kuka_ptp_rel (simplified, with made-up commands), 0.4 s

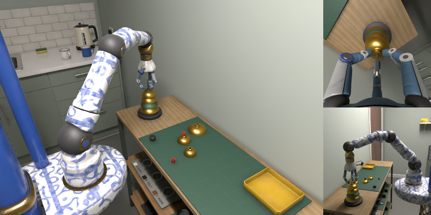R joints -21 38 19 69 -12 76 -63, 530 287 175, 0 -1 -100, -20 98 -1, 28, tips 0 -22 146, 19 11 146, -19 11 146. Torso joints 517. Base. Camera -52 -680 706, 49 71 -51, 81 -58 -3

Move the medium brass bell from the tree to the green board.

PTP_REL {A1 0.00, A2 0.58, A3 -0.10, A4 1.16, A5 -0.19, A6 -1.68, A7 0.21}
GRIP(27.7)
